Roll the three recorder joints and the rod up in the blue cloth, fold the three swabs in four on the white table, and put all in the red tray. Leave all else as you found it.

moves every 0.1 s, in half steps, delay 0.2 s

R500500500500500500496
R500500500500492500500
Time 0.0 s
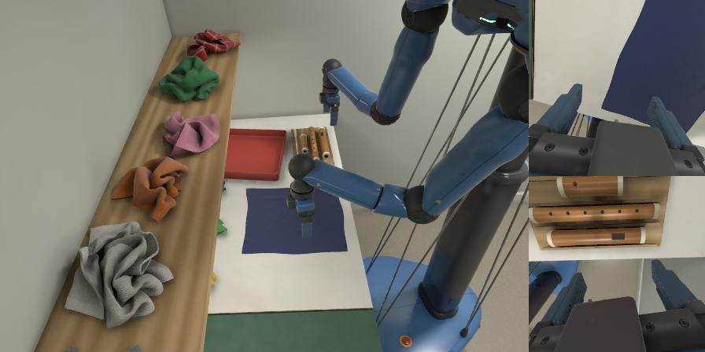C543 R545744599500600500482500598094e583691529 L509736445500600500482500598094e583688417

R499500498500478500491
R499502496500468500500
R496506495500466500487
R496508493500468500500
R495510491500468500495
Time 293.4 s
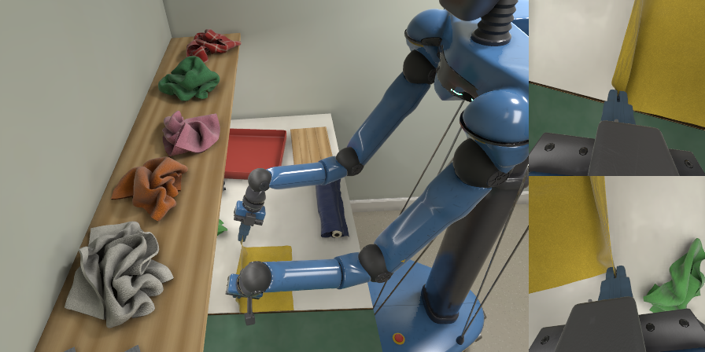C543 R457759450465590474407463499002e551718495 L458759399464587533593537502002e556722397

R540500503501500510500 L540500501498500509500
R540500503501500510500 L542500502500500508500
R540500501499500511500 L542500502501500510500
R540500501499500511500 L540500501501500510500
R540500501501500510500 L537500499499500511500
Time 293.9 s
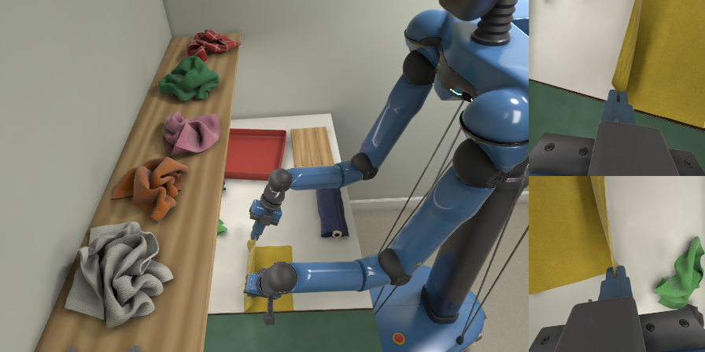C543 R468759450456586473411454499002e565726498 L469758399457584533589546502002e569729399

R537506499500500508500 L537506499499500511500
R538512501500500508500 L538512501498500509500
R538518501501500510500 L536518502498498509500
R535522500501500510500 L536522502498498509500
R532524501500500508500 L534524501498500509500
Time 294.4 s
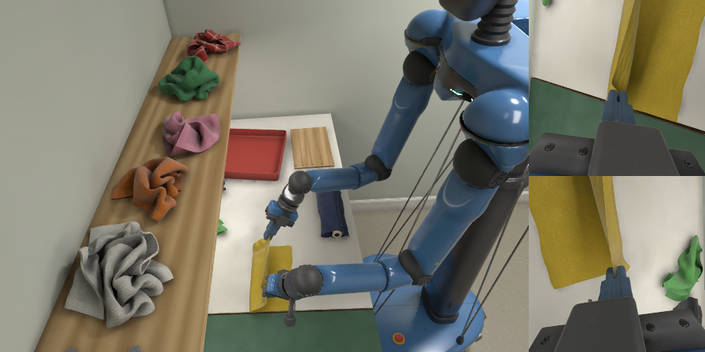C543 R480760450448581474416446499002e580733503 L481760399448579533584555501002e587734403

R527524500500502508500 L529524500498500509500
R525524501502502506500 L525522501
R523520501503502503500 L521520500499498502500
R519516501 L519518501499498502500
R518516499502502501500 L519516501
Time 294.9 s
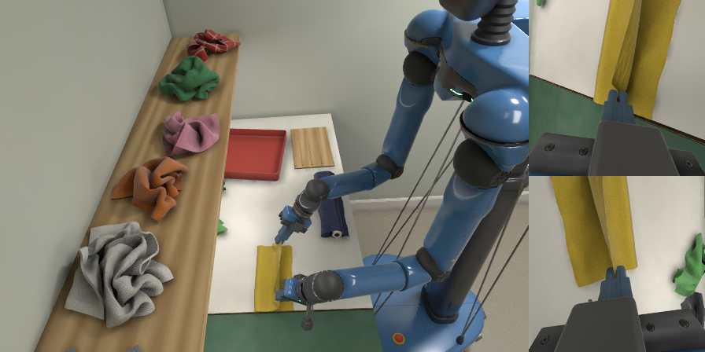C543 R488766450442577475420440499002e588735507 L488766399443576532580560501002e597736405

R515512500 L515512500499500502500
R509508502502502501500 L508508500
R504504501
hold
hold
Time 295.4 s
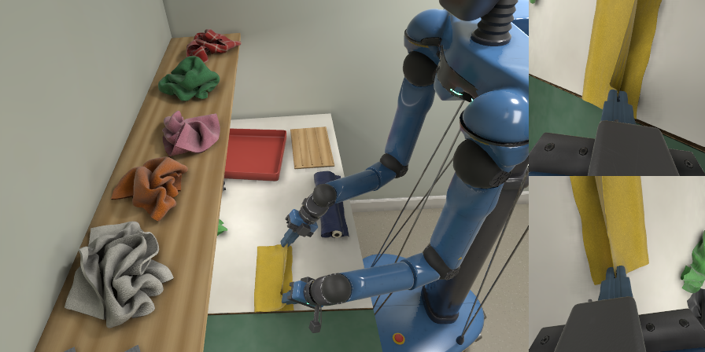C543 R492770450440577478421439499002e592735509 L493770399441575530579562501002e602736407

hold
hold
R502500501501500502500 L502500501507504502500
R504502501499500504500 L505500503514510504500
R506502500500500506500 L507500502516512506500
R506500500499500504510 L505500503514512504510
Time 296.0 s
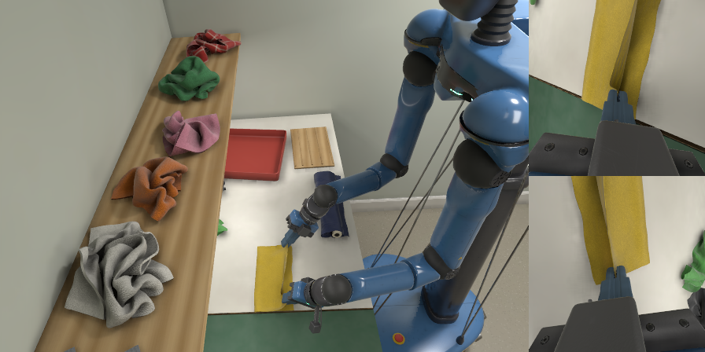C543 R492771451440577478422438499002e593736509 L493770399441573534578562502002e602736407

R502500501501500502500 L502500501509508503500
hold
R500500500
hold
R506498500 L506498500
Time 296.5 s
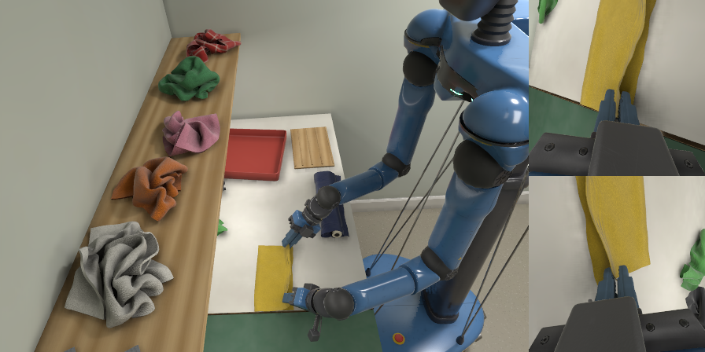C543 R493771451438575478423436499012e594736510 L494771400442568545576565502012e601736406

R511496501 L511498501
R515496502 L515496500
R519496501500500500503 L518494499500500500503
R521490502 L522490498
R522486504 L524486497
